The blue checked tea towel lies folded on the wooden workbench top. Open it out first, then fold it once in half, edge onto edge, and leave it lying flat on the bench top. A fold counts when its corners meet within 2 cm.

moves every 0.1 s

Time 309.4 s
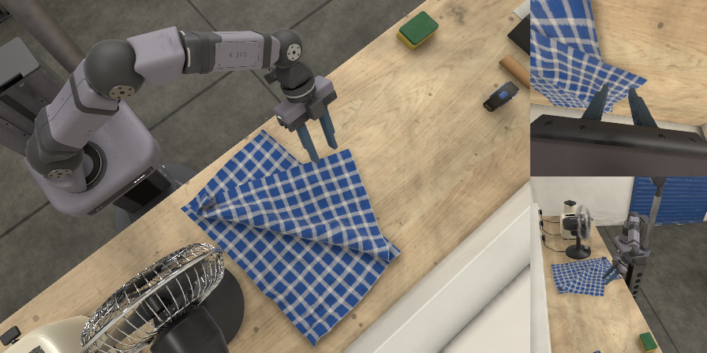C575 R534715320535579449581502559045e438635331

R525511511493515493500
R521509508494512494500
R516511506495510496500
R512514503497507497500
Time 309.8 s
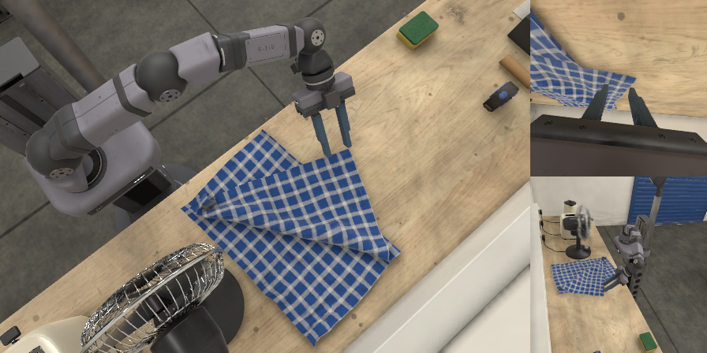C575 R542720324530572437590501543045e450656339

R507514500
R504512498
R502508498
hold
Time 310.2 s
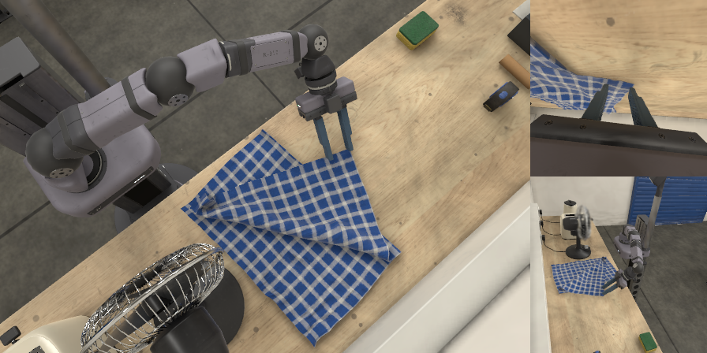C575 R543725323530571436591500542045e452662340

hold
hold
R500500500
R501503497499501500500
R502507493499502500500
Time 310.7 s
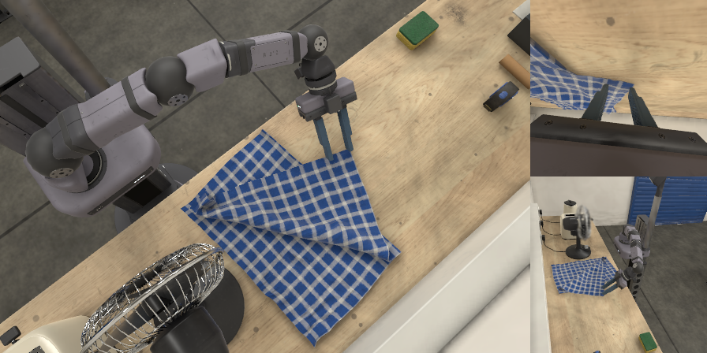C575 R544725323530571436591500542045e453663340

R501509493
R501508497500501500500
R500505499
R500504500
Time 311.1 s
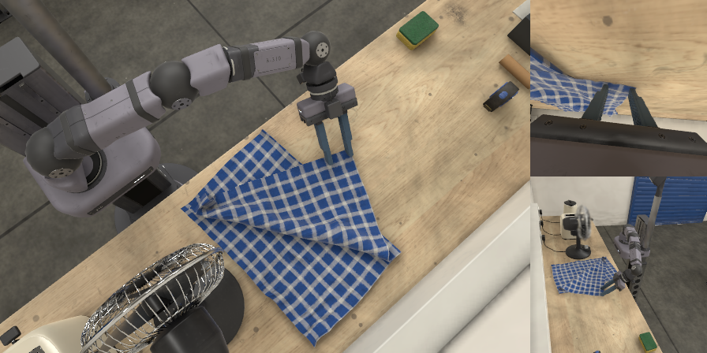C575 R544728321528570435591500540045e454665340

hold
R500503500500500500490
hold
hold
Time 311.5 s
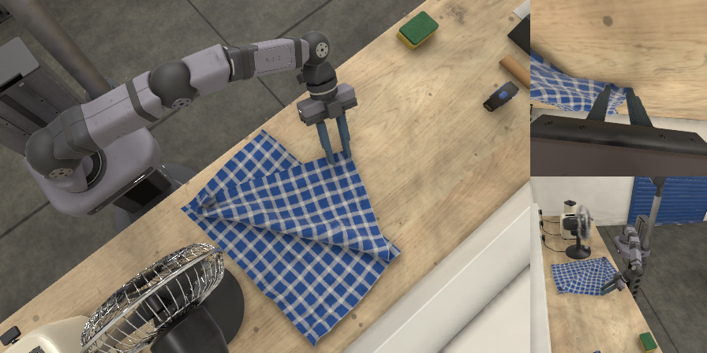C575 R544728321529570435591500540035e454665340

hold
R500503500501500500490
R500503500501500500490
R500503500500500501493
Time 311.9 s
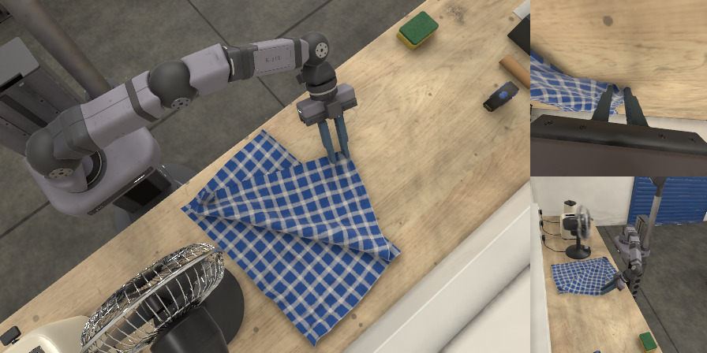C575 R544728321529570435591500540018e453665340

hold
R500503501500500500492
hold
R500503500501500500495
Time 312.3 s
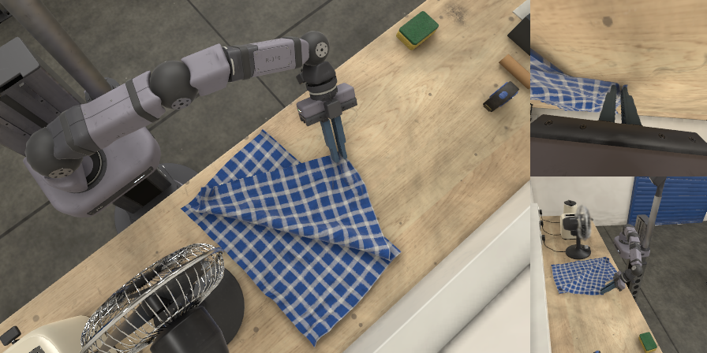C575 R544728321529570435591500540003e454665340

R500503500501500501495
hold
R500502500
hold
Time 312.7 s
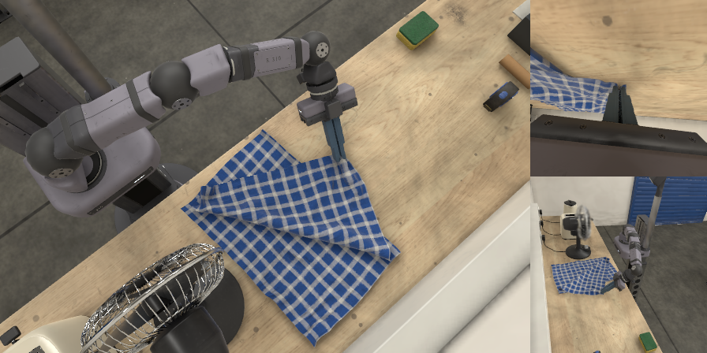C575 R544728321528570435592500540003e454666340

R500503500
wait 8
R500502500
hold
hold
R500503500
hold
hold
hold
hold
R500502500
hold
R500503500
hold
hold
hold
hold
R500502500
hold
hold
R500503500
hold
hold
hold
hold
R500502500
hold
R500503500
hold
hold
hold
hold
R500502500
hold
R500503500
hold
hold
hold
hold
hold
hold
R500502500
hold
hold
R496494494500501500500
R491486487500502500500
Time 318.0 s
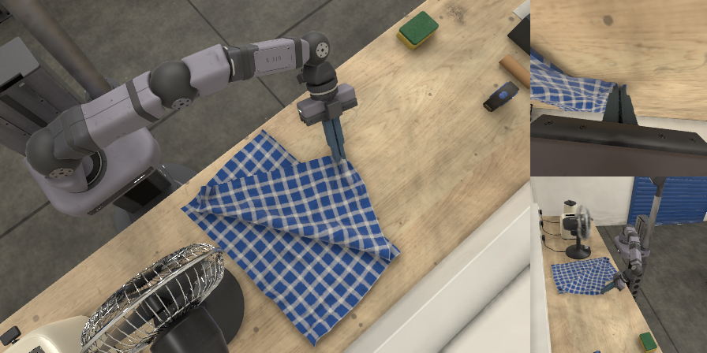C575 R544728321528570435592500540003e453664339

R486477479501503500500
R482471475501503500500
R481469473501504500500
R481470471500504500500
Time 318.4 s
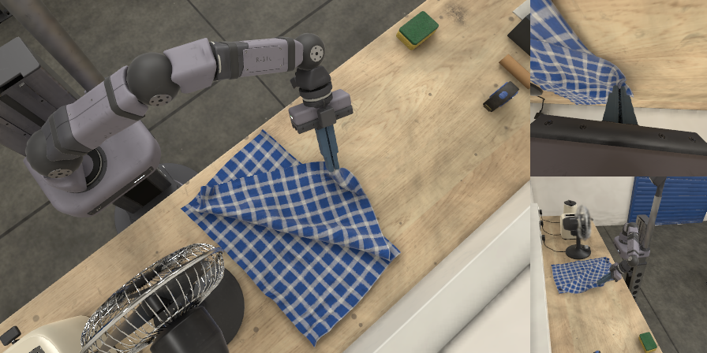C575 R537717311526571434593500537003e448648333

R482474468499505500500
R482479464499507500500
R483485461499508500500
R483489459498508500500
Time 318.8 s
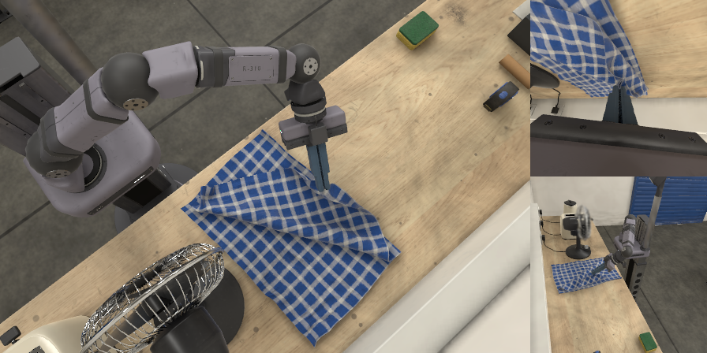C575 R529706295520570431596499527003e442639327

R483492458498508500500
R484494457498509500500
R484496457498509500500
R483497457497509500500
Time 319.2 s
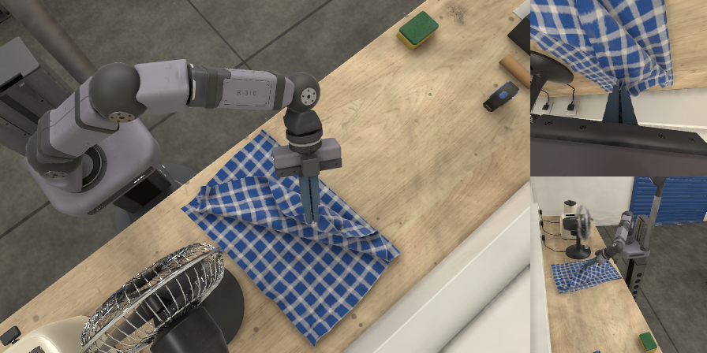C575 R521704276511568428599500515003e440635320

R481499457497509500500
R481500458497510500500
R481502458497510500500
R482505458497511500500
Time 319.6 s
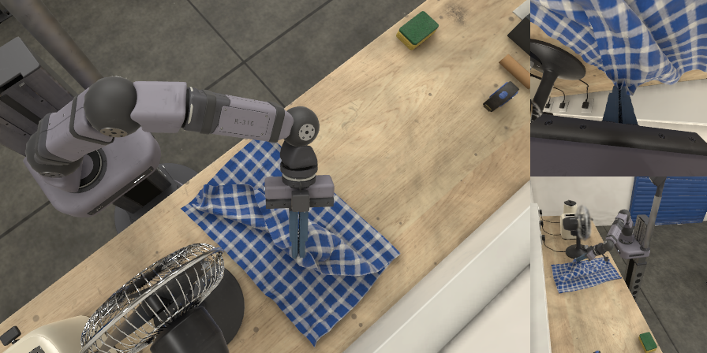C575 R513704258501565424600500501003e440634313

R485508458498510500500
R490511458498510500500
R495515459498509500500
R500519460498508501500
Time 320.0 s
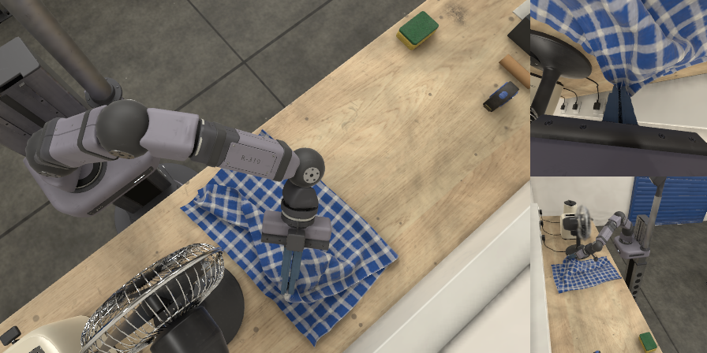C575 R508708240489563423599500485003e444640305

R506519461499506501500
R512519462499503500500
R517518464499499499500
R521516468499496500500
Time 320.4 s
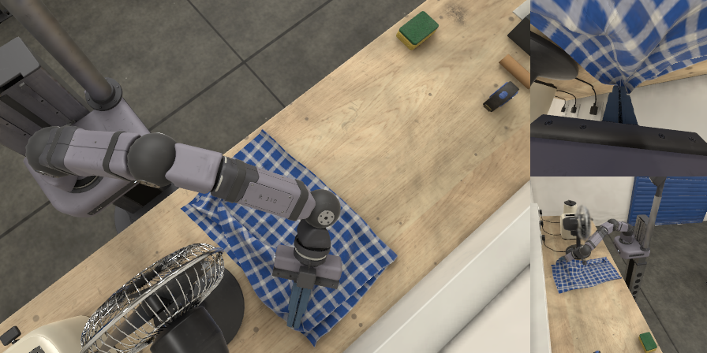C575 R512717223484562423598500480003e452654297

R519512475500496500500
R514509483
R507504491499498499500
hold
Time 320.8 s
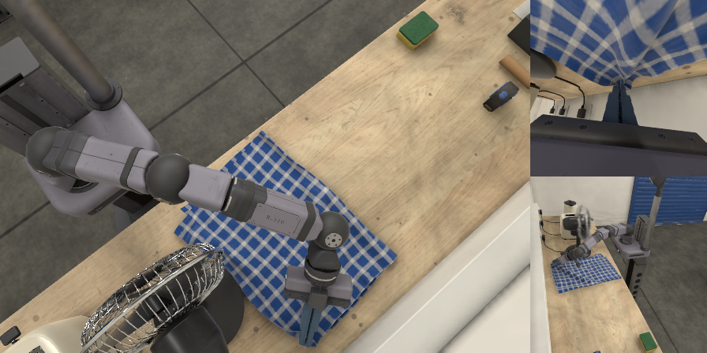C575 R518721215487562423599501484003e455664293

hold
R501499501
hold
hold
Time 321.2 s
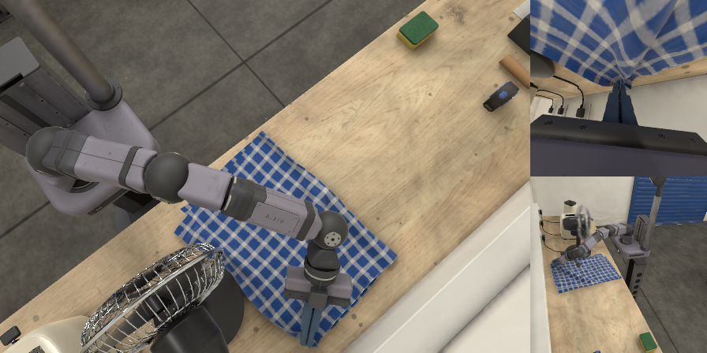C575 R518721215488562422599500485003e455664293

hold
hold
R500500500500500500540
R500499499500500500540
R500498499500500500540
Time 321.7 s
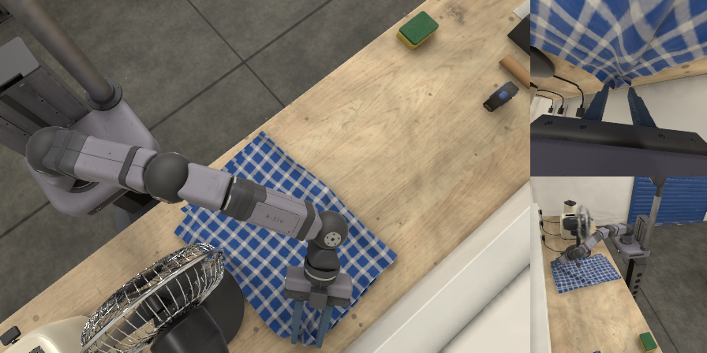C575 R518720215488562422599500485042e455664293

R499496499500500500514
R500492500
R500485503
R502480508
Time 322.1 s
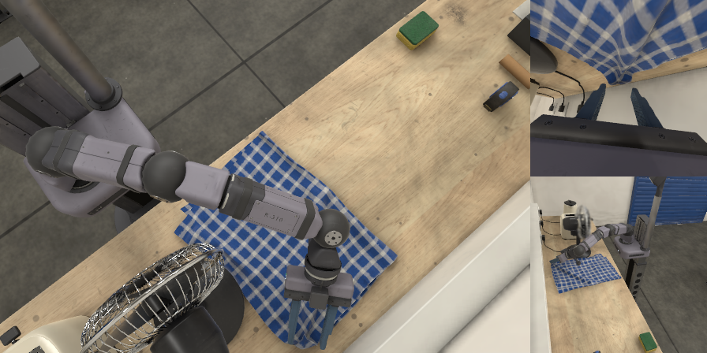C575 R518717215488562422599500485056e455662293

R506479518500495500500
R509482528500489500500
R509487535502484500500
R509493535504484500500
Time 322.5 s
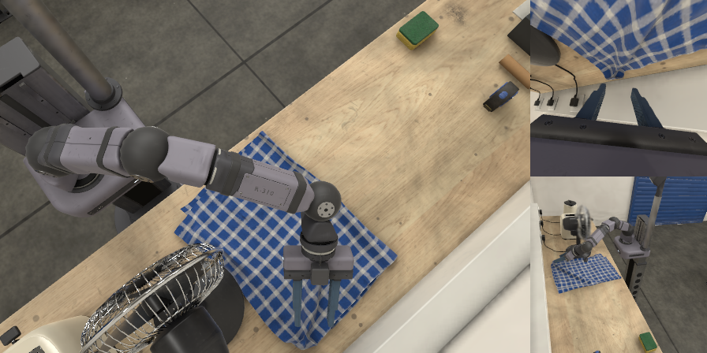C575 R522709228502563422600500502056e449649299

R505497521503490500500
R502500507
hold
hold
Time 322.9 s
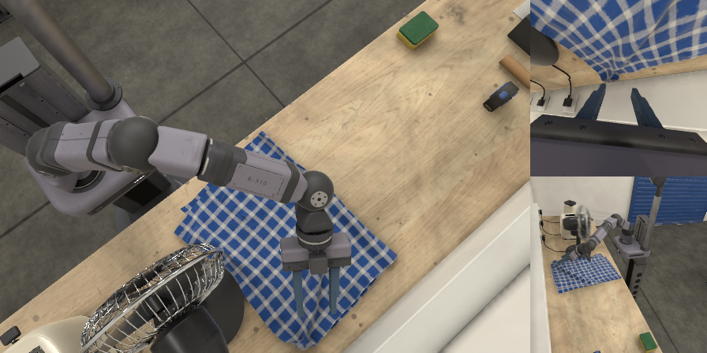C575 R523709232506564424600500508056e446643301

R500498510501498500489
R501497522503495501500
R503495537505492501500
R504495548506491501500
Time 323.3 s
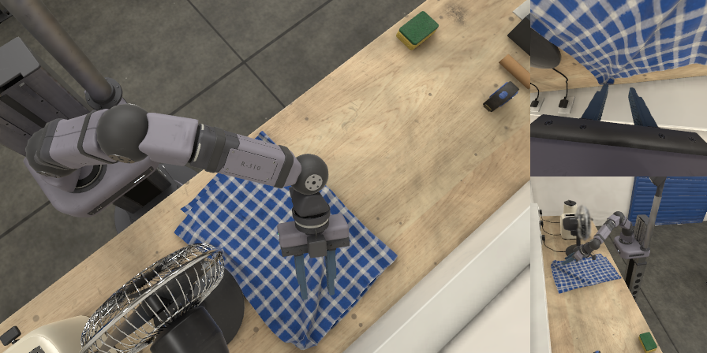C575 R524707243512568428599500517045e443639305

R504496555506490501500
R505499557507489502500
R505504557507489502500
R505508557507490502500
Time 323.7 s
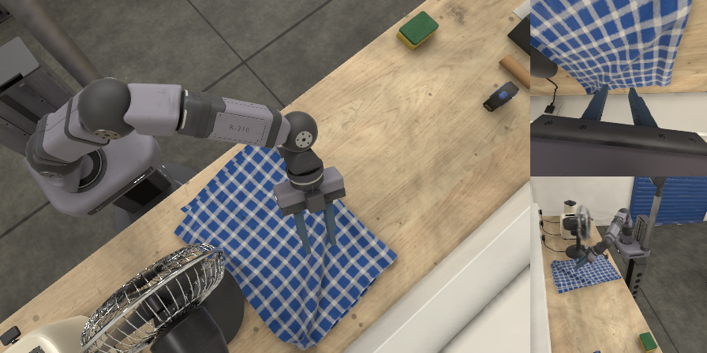C575 R526708268521575437595500532045e438633312

R504513557507490503500
R504515556506490503500
R504518554506490503500
R503518552506490503500
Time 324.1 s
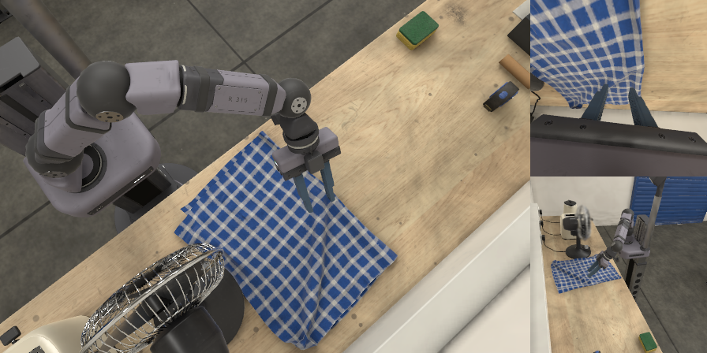C575 R528714292527581448589500546045e437632319

R502517543505492502500
R502515532504494502500
R502515516
R503514504
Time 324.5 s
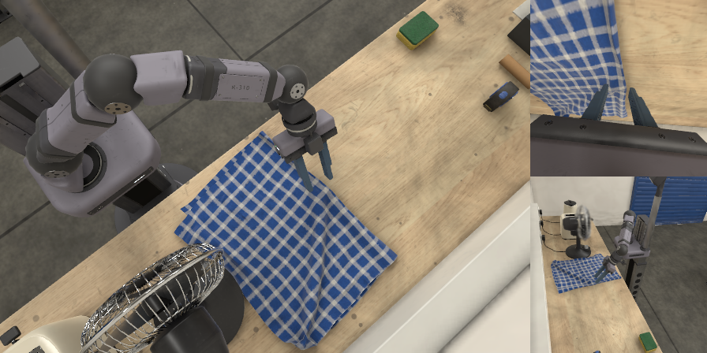C575 R529721303528584453585501552045e438634323

R502508499501499500500
hold
hold
hold
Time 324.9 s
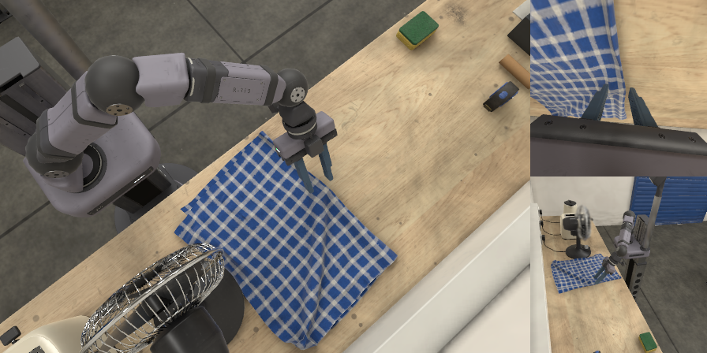C575 R530722303529584454585500553045e439634323

R495504499
R490508499
R492510499
R497511500
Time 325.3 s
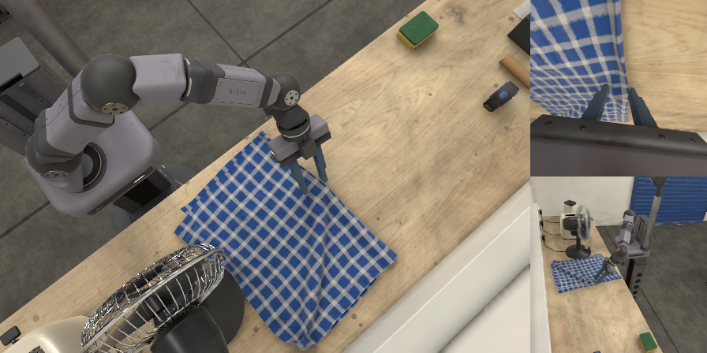C575 R527725303529584454585500553045e438633323

R500510500
R500506500
R500502500
hold
hold
